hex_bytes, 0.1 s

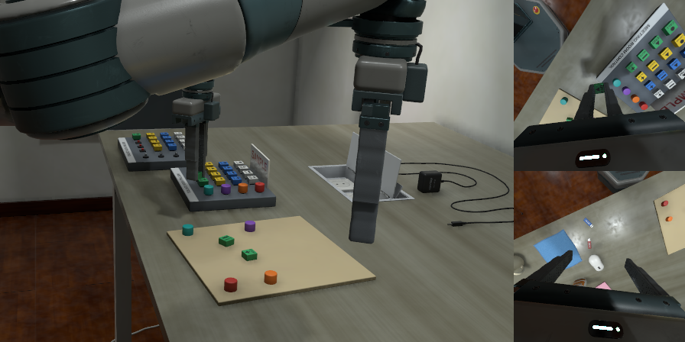R 133 251 672, 0 100 0, 21 0 98, 128. L -108 444 1343, 0 100 0, 40 0 92, 22. Base. Camera 534, 2 31 95, 100 -5 0

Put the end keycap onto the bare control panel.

8008008008008008000008C291E7DB8067FF661FF3800800800
